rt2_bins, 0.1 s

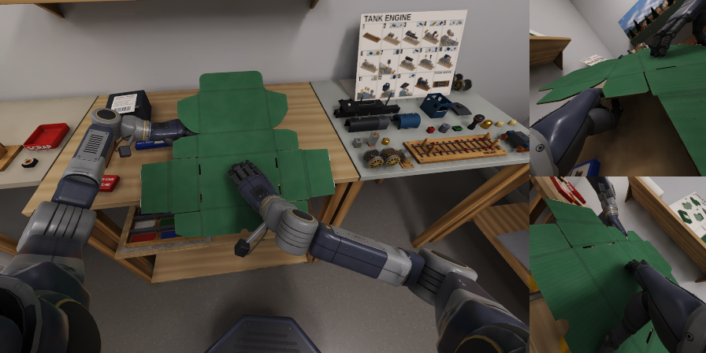R 456 72 805, 47 16 -87, 65 60 46, 96, tips 15 -37 106, 21 130 107, 4 131 108, -13 131 104, -31 124 84. L 621 270 820, 17 -43 -89, -32 83 -46, 0, tips 33 -78 95, 29 -109 121, 6 -40 64, -10 -38 59, -22 -38 54. Base. Camera 108 5 1312, 64 4 -77, 6 -100 0

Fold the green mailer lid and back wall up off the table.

0 127 128 128 124 142 128 0 128 128 128 128 128 128 128 128 128 128 128 128 128 128 128 128 128 128 128 128 128 255 128 128 128 128 128 128 128 128 128 128 128 128 128 128 128 128 128 128
